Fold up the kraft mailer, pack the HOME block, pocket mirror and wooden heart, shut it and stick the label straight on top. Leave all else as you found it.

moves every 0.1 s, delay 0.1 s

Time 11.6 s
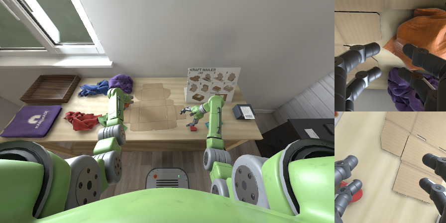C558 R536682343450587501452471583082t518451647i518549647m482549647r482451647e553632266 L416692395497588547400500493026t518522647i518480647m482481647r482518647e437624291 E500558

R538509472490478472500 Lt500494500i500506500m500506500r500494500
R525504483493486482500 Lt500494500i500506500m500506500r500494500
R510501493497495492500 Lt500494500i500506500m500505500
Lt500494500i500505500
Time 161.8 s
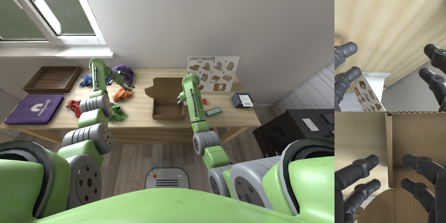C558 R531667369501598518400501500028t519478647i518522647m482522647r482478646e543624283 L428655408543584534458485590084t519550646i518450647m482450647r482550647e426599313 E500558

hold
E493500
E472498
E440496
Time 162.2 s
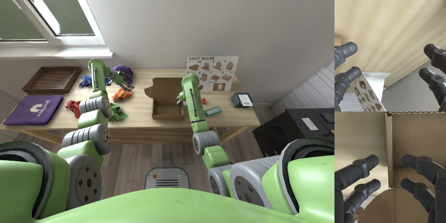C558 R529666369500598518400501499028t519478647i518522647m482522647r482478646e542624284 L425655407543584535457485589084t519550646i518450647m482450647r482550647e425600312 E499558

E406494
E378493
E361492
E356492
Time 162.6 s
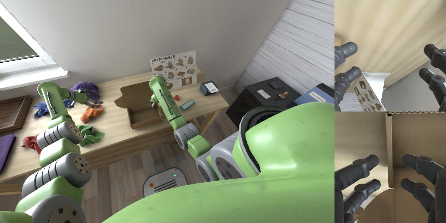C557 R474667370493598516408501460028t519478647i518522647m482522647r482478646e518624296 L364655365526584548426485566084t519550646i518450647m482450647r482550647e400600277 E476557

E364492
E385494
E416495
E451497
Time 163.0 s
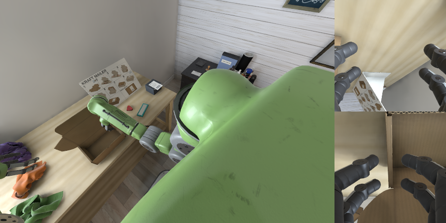C555 R404668335486598510444501417028t519478647i518522647m482522647r482478646e481625296 L313656271496584555402485516084t519550646i518450647m482450647r482550647e391601216 E444555

hold
hold
hold
hold
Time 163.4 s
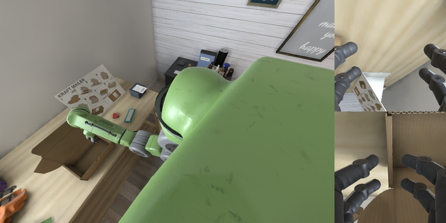C554 R392668322485598509454501411028t519478647i518522647m482522647r482478646e473625293 L310656249490584554401485504084t519550646i518450647m482450647r482550647e393601203 E437554

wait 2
E504501
E523502
E554504
E589506
E615507
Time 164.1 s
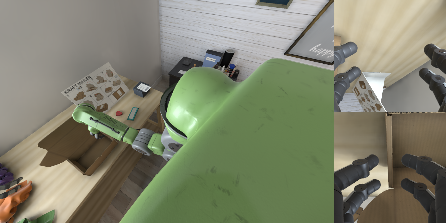C555 R400668331485598510447501415028t519478647i518522647m482522647r482478646e478625295 L312656264494584555402485512084t519550646i518450647m482450647r482550647e391601212 E442555

E627508
E621507
E598506
E562504
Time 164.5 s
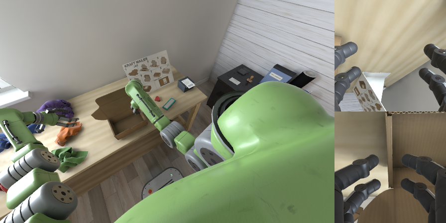C557 R460667367492598516413501451028t519478647i518522647m482522647r482478646e512624297 L351655350521584551420485558084t519550646i518450647m482450647r482550647e396600267 E470557

hold
hold
hold
hold
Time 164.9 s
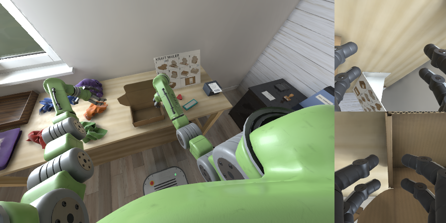C557 R490667372495598517404501471028t519478647i518522647m482522647r482478646e526624293 L379655379531584545434485574084t519550646i518450647m482450647r482550647e405600288 E483557

hold
hold
R500498493498510501500t500498500i500501500m500502500r500498500 L508489483502500501500t500497500i500502500m500502500r500498500
R500497487496520503500t500492500i500507500m500507500r500493500 L515479466504500501500t500496500i500504500m500505500r500496500
R501497482496526504500t500487500i500512500m500513500r500487500 L520474453505500502500t500487500i500518499m500518499r500482499e521545461
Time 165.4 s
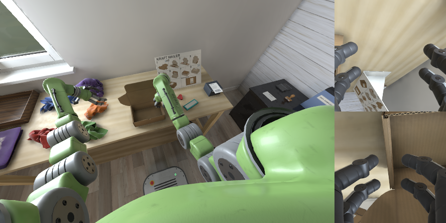C557 R490667370496599515402499481030t519477647i518523647m482523647r482477646e526624292 L382653375530583547434483573082t519549646i518451647m482451647r482549647e407604285 E483557

R501496481496528505500t500484500i500517500m500516500r500483500 L522469449506501502500t500499500i500503500m500503500r500497500
R501497480496529507500t500483500i500518500m500518500r500482500 L524468446507501501500t500490500i500515499m500515499r500485499
R502498480496529508500 L524468446507501501500t500505500i500493500m500493500r500507500
R503500478496529509500 L524468446506501501500m500493500
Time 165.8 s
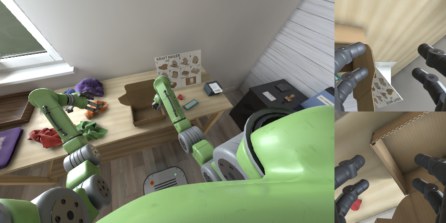C557 R490665363493599512403490522067t519458647i518541647m482541647r482459647e527623289 L390640355527579555435473571061t519540647i518463647m482464646r482537646e417621268 E483557

R503500477496529509500 L524468447505501501500t500506500
R504500474496528510500e513508477 L524468446506502501500
R506500471497528510500e515508472 L523468446506502501500e511500480
R508501468497528510500e509505482 L518476459504501500500e516499476
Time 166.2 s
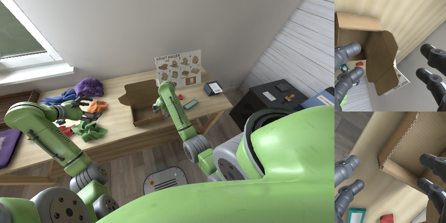C557 R491665352484598512423480561075t519454647i518545647m482546647r482455646e532624280 L400626332525574563436464568075t519546647i518455647m482455646r482545646e427626251 E483557

R510501465496528511500e508506485 L509489481502501500500e510494486
R514502460497528511500
R518505455497528511500
R514502465497521508500
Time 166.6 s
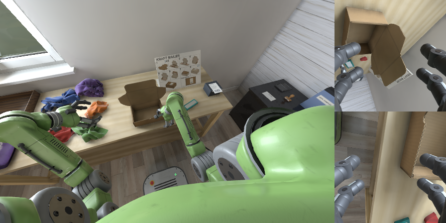C557 R495666337475595516458474587075t519454647i518546647m482546647r482454646e540630264 L403622325525572565436462567075t519546647i518454647m482454646r482546646e431626245 E483557

R507500483498510503500
hold
hold
Re501491497
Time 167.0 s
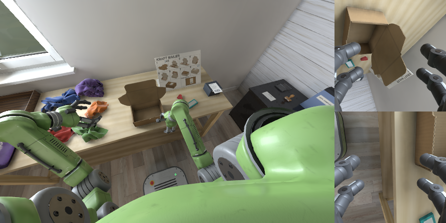C557 R497667331473595518472475593075t519454647i518546647m482546647r482454646e545629253 L403622325525572564437462567075t519546647i518454647m482454646r482546646e430626245 E483557

Re502491497
hold
hold
hold
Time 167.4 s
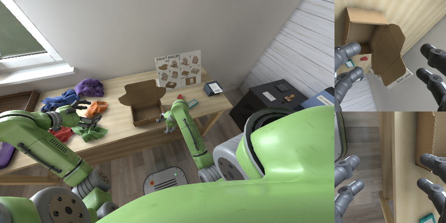C557 R498667331473595517472475593075t519454647i518546647m482546647r482454646e545628252 L403622325525572564437462567075t519546647i518454647m482454646r482546646e431626245 E483557

B501495499
B502487497
R502500500 B503478495
B504470493
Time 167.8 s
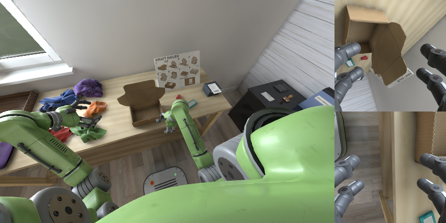C557 R498667331473595518472475593075t519454647i518546647m482546647r482454646e546628252 L404622326526572564436462567075t519546647i518454647m482454646r482546646e432626245 E483557

B506461491
B507454490
B508448488
B508444487
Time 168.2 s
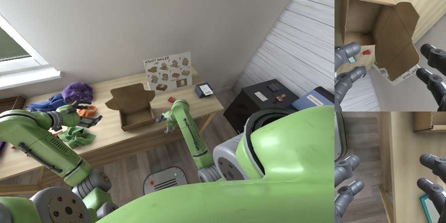C557 R498667331473595517472475593075t519454647i518546647m482546647r482454646e543628251 L404622326525572564437462567075t519546647i518454647m482454646r482546646e429626244 E483557

B508440486
B509436486
B510433485
B510433485
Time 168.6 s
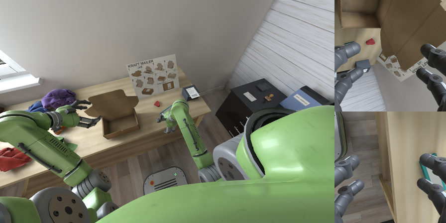C557 R498667331473595517472475593075t519454647i518546647m482546647r482454646e543628251 L403622325525572564437462567075t519546647i518454647m482454646r482546646e428626243 E483557

B509433484
B509434485
B509437486
B508442487
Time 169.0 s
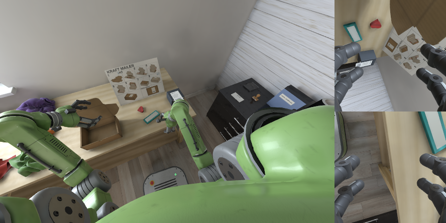C557 R497667330473595517472475593075t519454647i518546647m482546647r482454646e542628250 L403622325525572564437462567075t519546647i518454647m482454646r482546646e427626243 E483557

B507446487
B507452489
B507458491
B505466492
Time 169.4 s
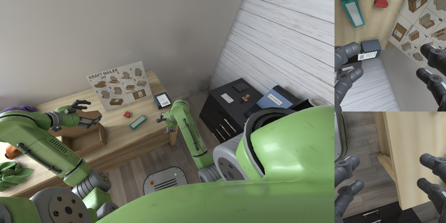C557 R497667330473595517472475593075t519454647i518546647m482546647r482454646e542628251 L403622325525572564437462567075t519546647i518454647m482454646r482546646e428626243 E483557

L497500498 B504474494
B502483496
B501492498
B502496497
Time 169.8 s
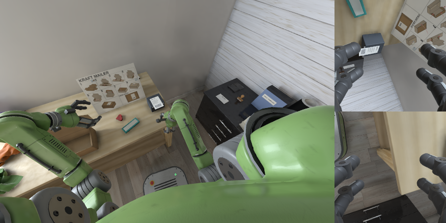C557 R497667330473595517472475593075t519454647i518546647m482546647r482454646e544627251 L402622325525572564437462567075t519546647i518454647m482454646r482546646e429626244 E483557

B507493494
B513485488
B518477481
B524469475
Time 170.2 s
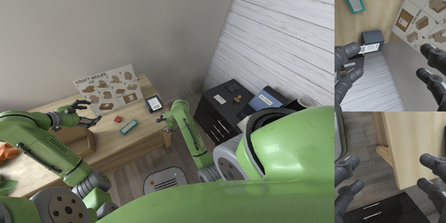C557 R499666332474595518472474592075t519454647i518546647m482546647r482454646e547628253 L403622326526572565436462567075t519546647i518454647m482454646r482546646e432626246 E483557

B529462470
B533457465
B535453461
B538449459
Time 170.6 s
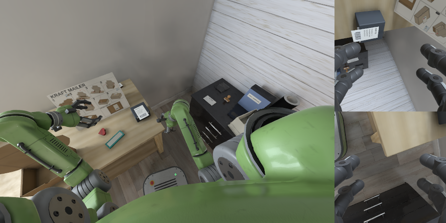C557 R498667331473595517472475593075t519454647i518546647m482546647r482454646e543628250 L403622325525572564437462567075t519546647i518454647m482454646r482546646e429626241 E483557

B540446457
B542444455
B542443454
B542444455
